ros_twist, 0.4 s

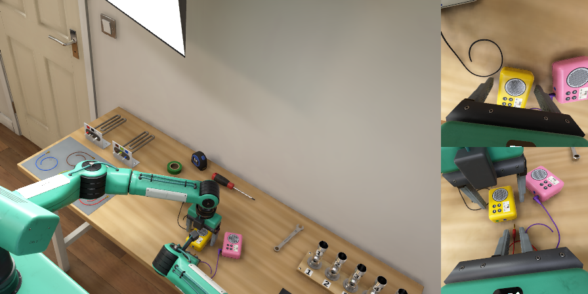R 587 -84 24, 67 5 -74, 7 -100 -1, 22. L 678 -56 24, -5 0 -100, 7 -100 0, 91. Camera -81 -498 1213, 66 37 -66, 57 -81 13

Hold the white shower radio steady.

right_twist: {linear: {x: 0.058, y: 0.067, z: 0.103}, angular: {x: -0.18, y: -0.10, z: 0.15}}
right_gripper: {position: 0.022}
left_twist: {linear: {x: 0.048, y: 0.049, z: 0.124}, angular: {x: 0.01, y: -0.06, z: 0.12}}
left_gripper: {position: 0.091}
